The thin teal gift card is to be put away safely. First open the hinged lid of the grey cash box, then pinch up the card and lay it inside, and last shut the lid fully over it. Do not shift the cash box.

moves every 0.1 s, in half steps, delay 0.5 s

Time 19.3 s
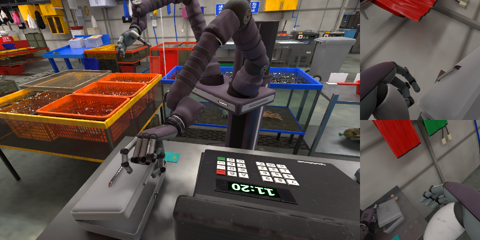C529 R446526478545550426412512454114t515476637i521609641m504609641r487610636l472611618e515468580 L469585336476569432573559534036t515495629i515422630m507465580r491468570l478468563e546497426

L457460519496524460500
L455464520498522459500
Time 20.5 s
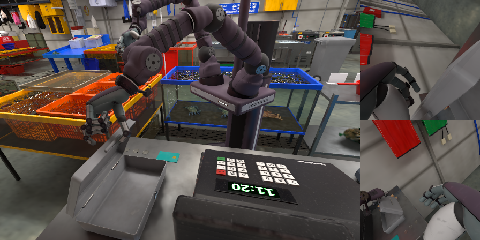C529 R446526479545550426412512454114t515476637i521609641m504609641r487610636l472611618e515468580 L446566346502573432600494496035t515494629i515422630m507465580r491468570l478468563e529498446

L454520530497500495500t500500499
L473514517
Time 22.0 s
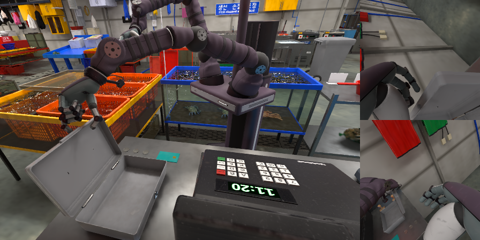C529 R445526479545550426412512454114t515476637i521609641m504609641r487610636l472611618e515468580 L425563360510571430598483496035t515494629i515422630m507465580r491468570l478468563e516517453

L584508520522466521500
L582512522524466521500
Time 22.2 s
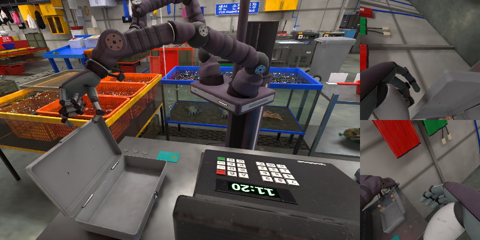C529 R445526479545550426412512454114t515476637i521609641m504609641r487610636l472611618e515468580 L428559361511574433599486501035t515494629i515422630m507465580r491468570l478468563e517513454

L580518523524466521500
L578524523524466521500
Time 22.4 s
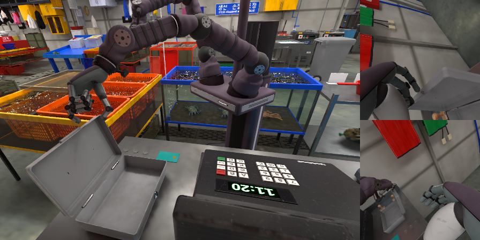C529 R446526479545550426412512454114t515476637i521609641m504609641r487610636l472611618e515468580 L434558362512578439599493510035t515494629i515422630m507465580r491468570l478468563e520506458

L574530524522466521500
L572534525522466521500
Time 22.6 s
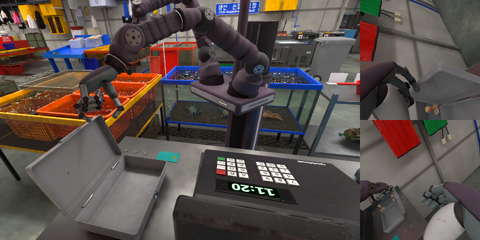C529 R446526479545550426412512454114t515476637i521609641m504609641r487610636l472611618e515468580 L442559364512583446598498519035t515494629i515422630m507465580r491468570l478468563e523500461

L569538526522466521500
L565544527524466521500
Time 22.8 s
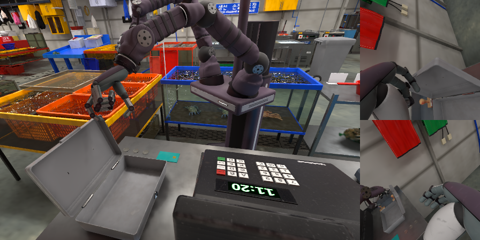C529 R446526479545550426412512454114t515476637i521609641m504609641r487610636l472611618e515468580 L448561367511587453596503529035t515494629i515422630m507465580r491468570l478468563e526495465

L561550528524466521500
L557554529524466521500
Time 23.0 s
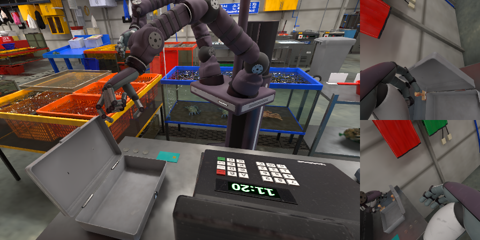C529 R446526479545550426412512454114t515476637i521609641m504609641r487610636l472611618e515468580 L455563369510591460592507539035t515494629i515422630m507465580r491468570l478468563e529491468

L553558530522466521500
L549562529522466521500
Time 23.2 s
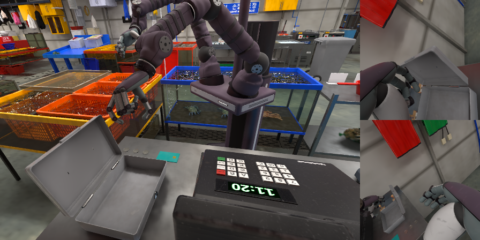C529 R446526479545550426412512454114t515476637i521609641m504609641r487610636l472611618e515468580 L461567372507594467586511549035t515494629i515422630m507465580r491468570l478468563e531488470

L543566530522466521500
L540568529524466523500
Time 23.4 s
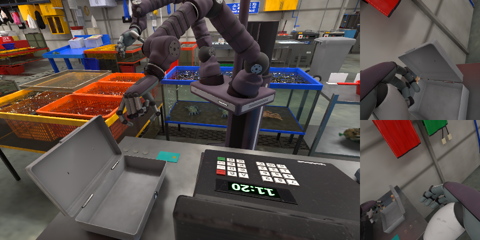C529 R446526479545550426412512454114t515476637i521609641m504609641r487610636l472611618e515468580 L466571375504597475580512559035t515494629i515422630m507465580r491468570l478468563e533486472

L536570528524466523500
L533572525524466523500
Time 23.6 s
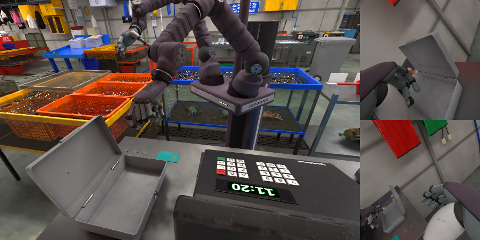C529 R446526479545550426412512454114t515476637i521609641m504609641r487610636l472611618e515468580 L471576378500598482572513568035t515494629i515422630m507465580r491468570l478468563e534485473

L526572522522466521500
L521572517522466521500
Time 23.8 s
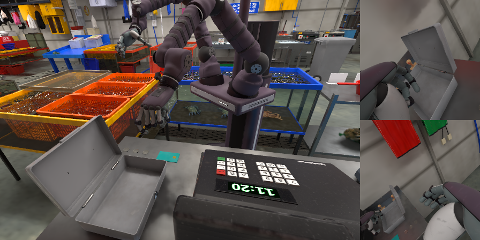C529 R446526479545550426412512454114t515476637i521609641m504609641r487610636l472611618e515468580 L475582381494599488564513576035t515494629i515422630m507465580r491468570l478468563e535484474

L517568510522466521500
L514558505522470521500
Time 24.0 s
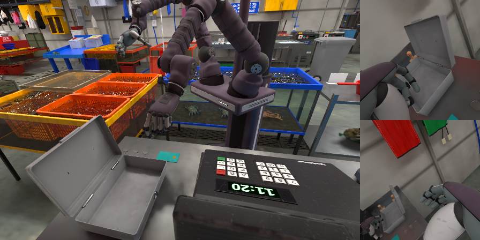C529 R445526479545550426412512454114t515476637i521609641m504609641r487610636l472611618e515468580 L477588384488599494555511583035t515494629i515422630m507465580r491468570l478468563e536484472

L509538502514480515500
hold
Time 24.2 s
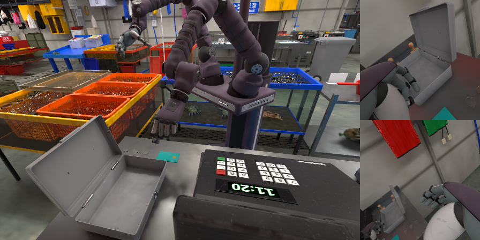C529 R446526479545550426412512454114t515476637i521609641m504609641r487610636l472611618e515468580 L480594386482598500545509589035t515494629i515422630m507465580r491468570l478468563e536483469

L502502501
hold
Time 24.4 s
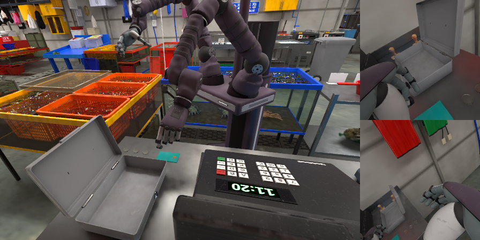C529 R445526479545550426412512454114t515476637i521609641m504609641r487610636l472611618e515468580 L481601388475597504535505594036t515494629i515422630m507465580r491468570l478468563e536484465

hold
hold
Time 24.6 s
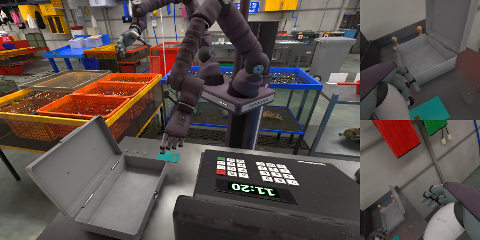C529 R445526479545550426412512454114t515476637i521609641m504609641r487610636l472611618e515468580 L481606388469595507526501597035t515494629i515422630m507465580r491468570l478468563e537485459

L502502500
L502516500
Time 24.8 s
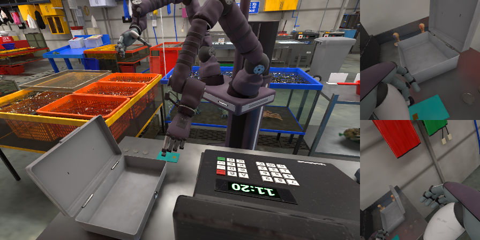C529 R446526478545550426412512454114t515476637i521609641m504609641r487610636l472611618e515468580 L482607388467594508524500597035t515494629i515422630m507465580r491468570l478468563e538485456

L501530498
L503538497e498520459
L501538498e500520459
L502534500e499518465
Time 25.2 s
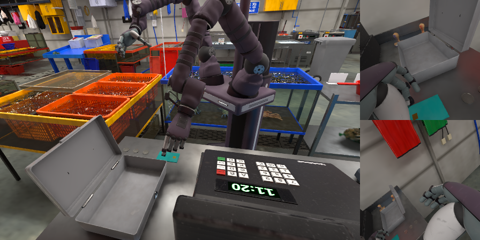C529 R446526479545550426412512454114t515476637i521609641m504609641r487610636l472611618e515468580 L482607388467594508524500597035t515494629i515422630m507465580r491468570l478468563e538485456

L502528500t500497496i500505493e497516472
L500522502t500498500i500502499m500500499l500500499e495514481
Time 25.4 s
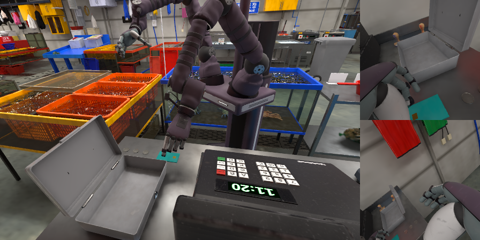C529 R446526479545550426412512454114t515476637i521609641m504609641r487610636l472611618e515468580 L482608388467594508524500597035t515494629i515422630m507465580r491468570l478468563e538485455

L500516500t500495500i500504500m500500496r500500497l500500497e495512487
L500510502t500498496i500501497m500500499r500501500l500500499e494508493
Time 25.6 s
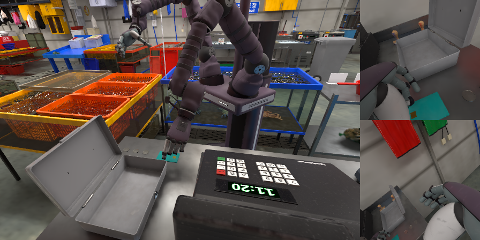C529 R446526479545550426412512454114t515476637i521609641m504609641r487610636l472611618e515469580 L482611388467594508524500597035t515494629i515422630m507465580r491468570l478468563e538487452

Lt499499501i500503497r500500499e495508495
Lt499497502i500503497m500500497r500499497l500499498
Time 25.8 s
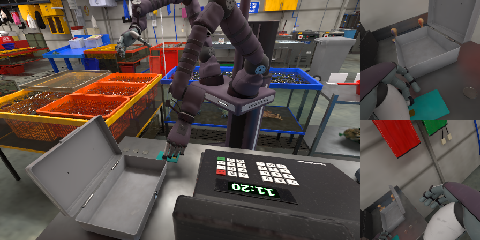C529 R446526479545550426412512454114t515476637i521609641m504609641r487610636l472611618e515469580 L482615388467594508524500597035t515494629i515422630m507465580r491468570l478468563e538489448

L500500500t499496500i500504497r500500496
L500494502m500500496r500500496l500499497
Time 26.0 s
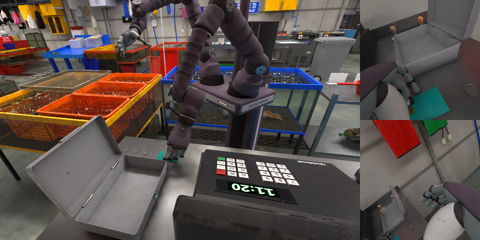C529 R446526479545550426412512454114t515476637i521609641m504609641r487610636l472611618e515469580 L481617388467594508524500597032t515492626i515425626m507465580r491468570l478468563e538490446

L500482500t499496498i500503498m500500496r500499497l500499497
L502466500t500497497i501503499m500500496r500499497l500499497
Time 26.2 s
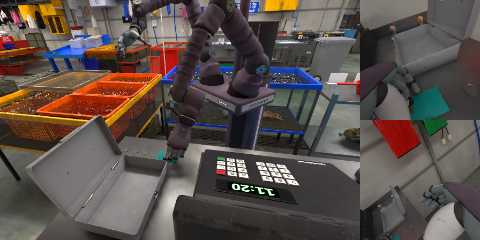C529 R446526479545550426412512454114t515476637i521609641m504609641r487610636l472611618e515469580 L482617388467594508524500597031t516491626i515426627m507465578r491468568l478468561e538490446

L502464501500500500500t500498498m500500496r500499497l500499497
L502476501t500500498i500503501m500500508r500501507l500502506
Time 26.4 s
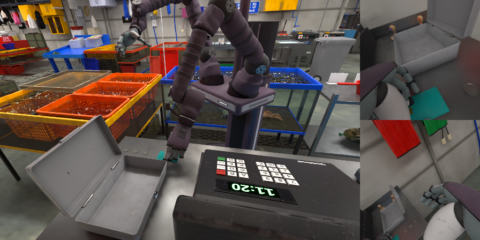C529 R446526479545550426412512454114t515476637i521609641m504609641r487610636l472611618e515469580 L481617388467594508524500597030t516491625i515428624m507465578r491467568l478468561e538490446

Lt500496500i500503502
Li500503501r500501507
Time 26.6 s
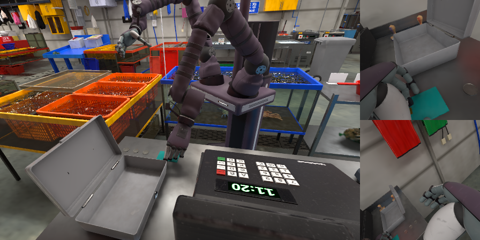C529 R446526479545550426412512454114t515476637i521609641m504609641r487610636l472611618e515469580 L481617388467594509524500597028t516490625i515429623m507465575r491467566l478467559e537490446

Li500505500
Lt500498500i500505500
